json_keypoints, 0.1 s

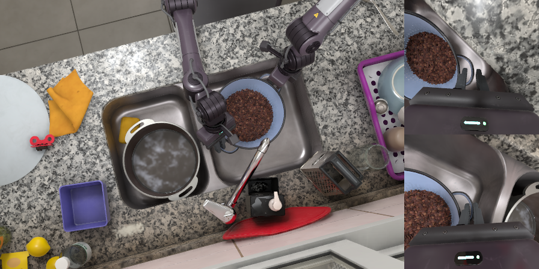R 693 -236 96, 48 3 -88, 43 -88 20, 8. L 529 -15 97, 3 -15 -99, -61 78 -13, 20. Camera 777 -325 1449, -10 3 -99, 25 97 1
{"right": {"points": [635.8, -239.5, 201.8, 687.3, -223.8, 93.6, 699.1, -248.4, 99.3]}, "left": {"points": [525.8, 2.5, 216.1, 516.9, 0.9, 94.8, 541.6, -30.8, 100.2]}}

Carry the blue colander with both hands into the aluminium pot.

{"right": {"points": [635.7, -239.9, 201.8, 688.5, -227.4, 94.3, 697.1, -245.0, 98.4]}, "left": {"points": [525.7, 2.5, 216.3, 522.9, -7.1, 96.3, 535.4, -23.1, 99.0]}}
